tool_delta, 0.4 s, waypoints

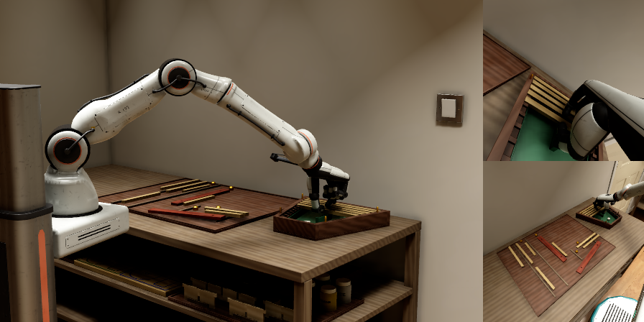R 268 549 2146, 10 99 13, 67 -16 73, 6, tips 24 48 155, 25 85 157, 9 64 89, -14 61 79, -31 59 72. Base. Camera 1414, 0 18 98, 100 0 0

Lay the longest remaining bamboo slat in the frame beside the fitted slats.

R500503481504499500499t500500500i500501500m500498507r500498506l501497504
